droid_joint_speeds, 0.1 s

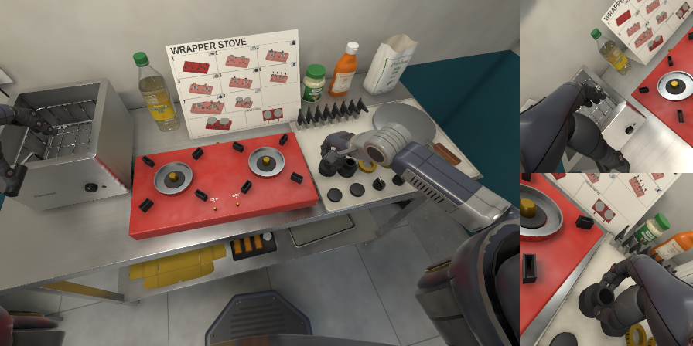R joints 76 59 -99 102 43 -54 24, 489 -268 82, 0 0 -100, 98 18 0, 25, tips 15 26 124, 24 66 125, 7 66 125, -10 41 57, -22 41 51. L joints 86 73 -57 108 80 -89 2, 422 380 312, 0 0 -100, -98 20 0, 96, tips 15 12 123, 21 -106 124, 4 -106 125, -13 -107 122, -28 -104 102. Torso joints 719. Base. Head -7 57. Camera 103 -8 666, 53 -7 -84, -12 -99 0

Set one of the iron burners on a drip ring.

[-0.04, 0.00, 0.03, 0.02, -0.01, -0.04, 0.04, 0.89, 0.000, 0.000, 0.000, 0.000, 0.000, 0.000, 0.000, 0.000, 0.000, 0.000, 0.000, 0.000, 0.000, 0.000, 0.000, 0.01, 0.00, 0.00, 0.00, 0.00, 0.00, 0.00, 0.00, 0.000, 0.000, 0.000, 0.000, 0.000, 0.000, 0.000, 0.000, 0.000, 0.000, 0.000, 0.000, 0.000, 0.000, 0.000, 0.001, 0.000, 0.000, 0.00, 0.00, 0.00]
